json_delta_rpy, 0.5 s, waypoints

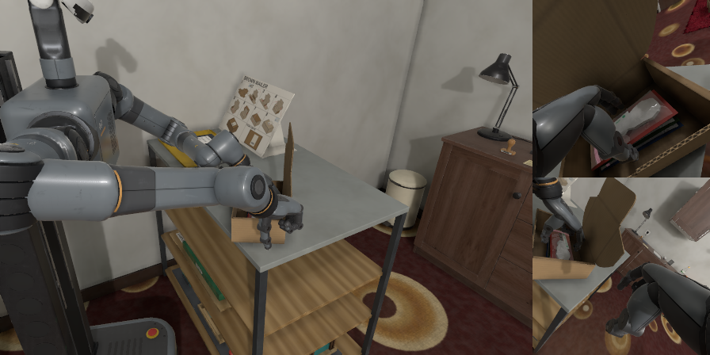R 510 -272 966, 12 8 -99, 85 50 15, 39, tips 17 8 124, 27 84 125, 6 44 75, -13 40 67. L 524 4 866, 0 0 -100, -97 25 0, 75, tips 16 -1 124, 28 -92 125, 6 -93 125, -13 -40 65. Base. Camera 307 -894 1447, 23 86 -46, 97 -23 5

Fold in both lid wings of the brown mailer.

{"right": {"position": {"x": -0.1, "y": 0.1, "z": 0.0}, "thumb": {"thumb_x": 0.1, "thumb_y": -0.2, "thumb_z": 0.0}, "index": {"index_x": -0.2, "index_y": -0.1, "index_z": 0.0}, "middle": {"middle_x": 0.0, "middle_y": 0.0, "middle_z": 0.4}, "ring": {"ring_x": -0.1, "ring_y": -0.3, "ring_z": 0.0}}, "left": {"position": {"x": 0.8, "y": 4.7, "z": 39.8}, "thumb": {"thumb_x": 0.1, "thumb_y": -0.7, "thumb_z": 0.0}, "index": {"index_x": 0.2, "index_y": -0.1, "index_z": 0.0}, "middle": {"middle_x": 0.0, "middle_y": 0.6, "middle_z": 0.0}, "ring": {"ring_x": -0.1, "ring_y": -0.5, "ring_z": 1.3}}}
